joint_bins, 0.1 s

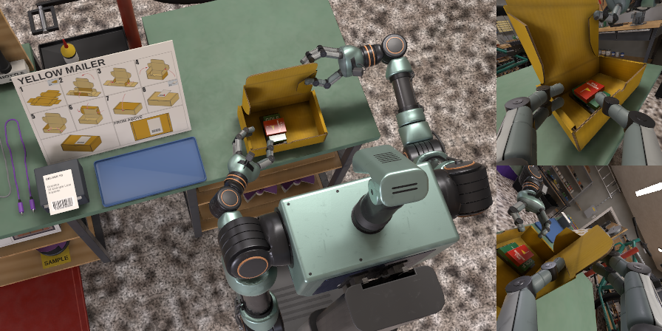R joints 24 10 76 94 -92 -47, 545 -82 1045, 2 99 -10, 55 7 83, 41, tips 0 -30 146, 12 28 146, -12 28 147. L joints -27 -3 115 67 -43 3, 439 81 920, 74 -62 -26, -67 -72 -19, 46, tips 0 32 145, 12 -31 146, -12 -31 147. Torso joints 769. Base. Camera -186 351 2583, 31 -12 -94, -27 -96 4

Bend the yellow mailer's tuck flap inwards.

126 128 133 128 130 116 75 128 128 128 128 128 128 128 128 128 128 128 128 128 128 128 103 128 128 128 128 128 128 128 127 128 128 128 128 128
